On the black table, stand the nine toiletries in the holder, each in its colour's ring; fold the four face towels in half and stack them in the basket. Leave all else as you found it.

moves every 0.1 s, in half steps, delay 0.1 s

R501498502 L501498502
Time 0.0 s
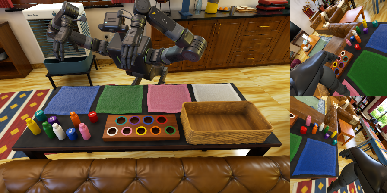C540 R396588450500600500459500409096t515488623i521606624m504606625r487607622l472604602e351575517 L484580412500600500541500591096t515512623i521394624m504394625r487393622l472396602e560573427

hold
Ri501500500r500489501l500498501
Ri502500500m501500500r500458494l502476507
Rm502500500r502437467l506446496
Rm502500500r503452448l507440467
Ri501500500l505464455
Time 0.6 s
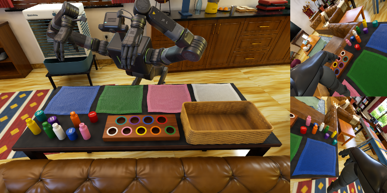C540 R396588450500600500459500409096t515488623i523605624m505606625r488560612l475574609e351575517 L484580411500600500541500591096t515512623i521394624m504394625r487393622l472396602e560574427

Rl501491466
Rl500501485
Rr500500498l500501496
Rr500500496l500501498 B501501505
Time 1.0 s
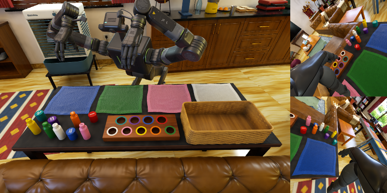C540 R396588450500600500459500409096t515488623i524605624m506606625r490540570l479538562e351575517 L484580411500600500541500591096t515512623i521394624m504394625r487393622l472396602e560574427

Rr500500498 B505503516
Rr500500498 B511506532
B516510547
B519513559
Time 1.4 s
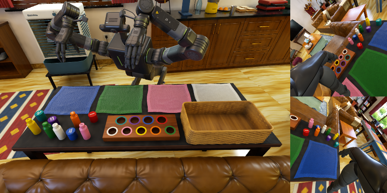C540 R400587444500600500463500407096t515488623i524605624m506606625r490540567l478539560e352575508 L490579410500600500537500593096t515512623i521394624m504394625r487393622l472396602e566573428

Rr500500499 B521514567
B522515571
B522515570
B521514567
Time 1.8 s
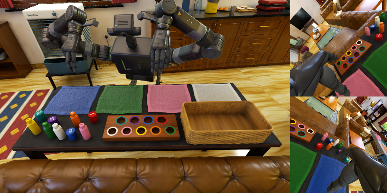C540 R422588418500600500481500402096t515488623i524605624m506606625r490540566l478539560e363575473 L517580402500600500519500598096t515512623i521394624m504394625r487393622l472396602e588574435

B518512557
B515509547
B510506531
B505503516
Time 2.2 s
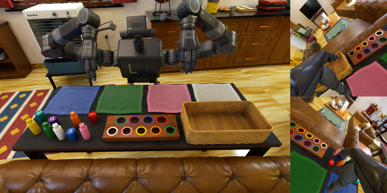C540 R447588400500600500499500400096t515488623i524605624m506606625r490540566l478539560e379575444 L543580400500600500501500600096t515512623i521394624m504394625r487393622l472396602e607574445

hold
hold
hold
hold
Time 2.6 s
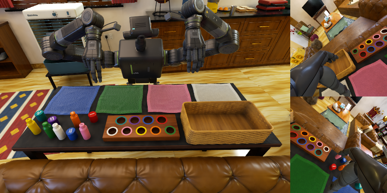C540 R451587398500600500502500400096t515488623i524605624m506606625r490540566l478539560e382575439 L547579401500600500499500600096t515512623i521394624m504394625r487393622l472396602e609573447

hold
hold
hold
R493506493500498500500t500501500i500497501m500499500
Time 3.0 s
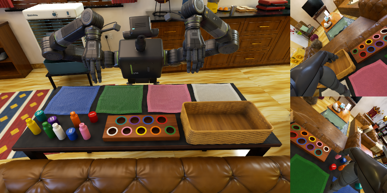C540 R451588397500600500502500400096t515488623i524605624m506606625r490540566l478539560e382575439 L547580400500600500499500600096t515512623i521394624m504394625r487393622l472396602e609574447

R486516482500496500500t500505501i500494501m500495500 L500498502
R473532467500494500500i500494501
R464544454500492500500t500508501i500495500m500493500
R457556445500492500500i500496500
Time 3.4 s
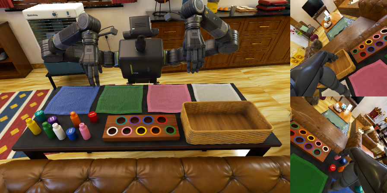C540 R447592393500600500505500400093t515493624i524599626m506602625r490540566l478539560e380578439 L547580400500600500499500600096t515512623i521394624m504394625r487393622l472396602e609574447

R455562443498490500500t500505500i500496500m500493500
R461572450498490500500t500505500i500495500
R468580459498490500500t500505500i500496500m500493500
R479582472500490500500t500505500i500496500e477544514
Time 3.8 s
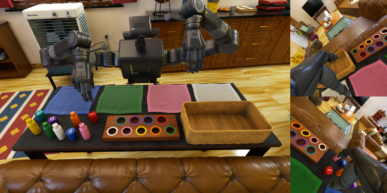C540 R439606382500600500511500401078t515500624i524593626m506594625r490540566l478539560e374589440 L547580400500600500499500600096t515512623i521394624m504394625r487393622l472396602e609574447

R486578482500490500500t500507500i500493500m500493500e478534516
R493562493498492500500t500505500i500496500e487530513
R498544498498496500500t500505500i500496500m500495500e489524507
R500520502t500504500i500495500m500496500
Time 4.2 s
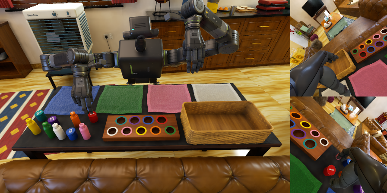C540 R437620378500600500517500402064t515507624i524587625m506586625r490540566l478539560e369596443 L547580400500600500499500600096t515512623i521394624m504394625r487393622l472396602e609574447

R500506502t500504500i500498500m500498500l501500499
Rt501517499i500492500m500492499r500501498l501500498
Rt500503500i500498500m500498500r500501500l501500500
Rt500497500i500500499m500501500r500500501l500500501
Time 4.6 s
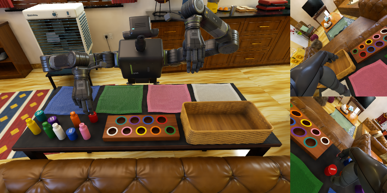C540 R437622378500600500518500402047t516518624i524580626m506580625r490540565l479539559e369598444 L547580400500600500499500600096t515512623i521394624m504394625r487393622l472396602e609574447

Ri500503500
hold
R502494504
hold
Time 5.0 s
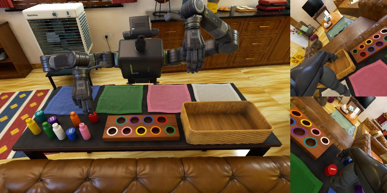C540 R436622378500600500518500402056t515512624i524583625m506582625r490540566l479539560e369598444 L547580400500600500499500600096t515512623i521394624m504394625r487393622l472396602e609574447

hold
hold
R500504500
R498512498500498500500
R498524498
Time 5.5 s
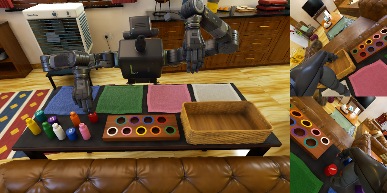C540 R437622378500600500518500402056t515512624i524583626m506583625r490540566l479539560e369598444 L547580400500600500499500600096t515512623i521394624m504394625r487393622l472396602e609574447

R496532498
R498536498
R498534500
R500528502
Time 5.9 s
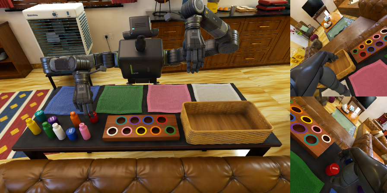C540 R436628377500600500518500402056t515512624i524583626m506583625r490540566l479539560e368601444 L547580400500600500499500600096t515512623i521394624m504394625r487393622l472396602e609574447

R500520502
hold
hold
hold
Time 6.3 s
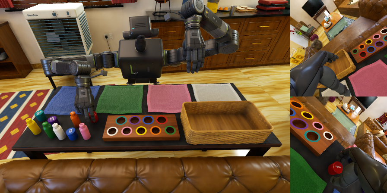C540 R436633377500600500518500402056t515512624i524583626m506583625r490540566l479539560e367603445 L547580400500600500499500600096t515512623i521394624m504394625r487393622l472396602e609574447

Rt500506500i500495500m500495500
hold
Rt500505500i500495500m500495500
Rt500504500i500495500m500495500
R502498502t500504500i500495500m500495500
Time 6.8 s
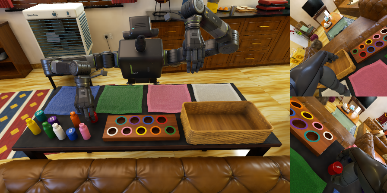C540 R436633377500600500518500402046t515517624i524578626m506578625r490540566l479539560e367603445 L547580400500600500499500600096t515512623i521394624m504394625r487393622l472396602e609574447

Rt500504500i500494500m500495500
Rt500504500i500494500m500495500
Rt500504500i500494500m500495500
Rt500501500i500499500m501500500
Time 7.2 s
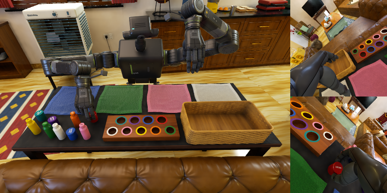C540 R436633377500600500518500402035t515521625i524571626m506572625r490540566l479539560e367603445 L547580400500600500499500600096t515512623i521394624m504394625r487393622l472396602e609574447

Rt500507499i500497499m500498499r500500499l500500499
Rt501513497i499495498m500496498r500500497l500500497
Rt501515497i499493498m500494498
Rr500500497l501500497
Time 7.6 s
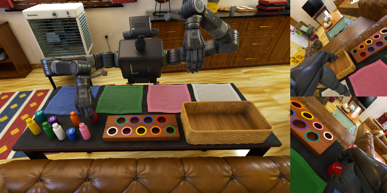C540 R436633377500600500518500402033t515522624i524570625m506571625r490540565l479539559e367603445 L547580400500600500499500600096t515512623i521394624m504394625r487393622l472396602e609574447

Rt501514497i499492498m500493498r500500497
Rr500500497l501501498
Rr500500497l500500498
hold
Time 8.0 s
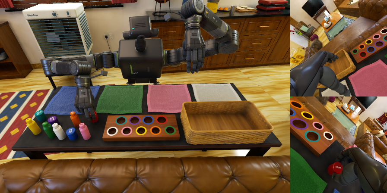C540 R436633377500600500518500402032t515523624i524570625m506571625r491540561l479540555e367603445 L547580400500600500499500600096t515512623i521394624m504394625r487393622l472396602e609574447

R500496502r500500497l500500498
R500488502 L506498503
R500476502 L512498503
R502462500i499492499r499501499l500501498 L521498506
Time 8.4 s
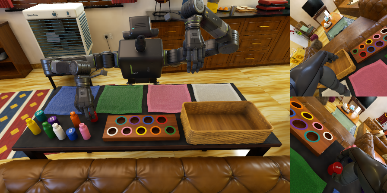C540 R436632377500600500518500402032t516523624i524570625m506570625r491540558l479540553e367602445 L547580400500600500499500600096t515512623i521394624m504394625r487393622l472396602e610574447

R504454500 L529498507
R512444501 L537498508
R522436500r500501499l500501499e522464476 L543498508
R549444497500500502500 L549498511
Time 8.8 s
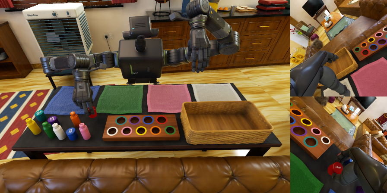C540 R437623377501600500518500402032t516523624i524570626m506570625r490541557l478541551e369599443 L553580401500600500499500600096t515512623i521394624m504394625r487393622l472396602e612576450

R573460495 L551498511
R595478493r500502499 L551500509
R603490492 L551500509
R607498493 L551498511
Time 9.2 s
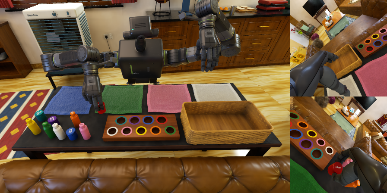C540 R452616376499600500518500402032t516523624i524570626m506570625r490543556l478542551e377592434 L563580403500600500499500600096t515512623i521394624m504394625r487393622l472396602e617581454

R607500495e578470443 L549496511500502500500e519516528
R607498495 L547496511
R607496493 L545498511
R605500492 L539500508
